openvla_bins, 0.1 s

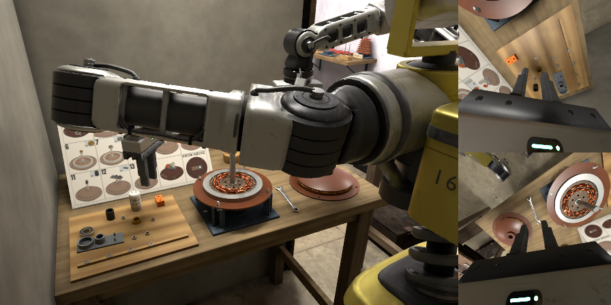R 161 -57 849, 0 91 42, -99 4 -9, 28. L -198 62 837, 2 91 42, -30 41 -86, 27. Base. Camera 542, -1 -91 -42

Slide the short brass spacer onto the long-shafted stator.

141 124 139 128 128 128 64 121 144 133 128 128 128 73 128 128 128
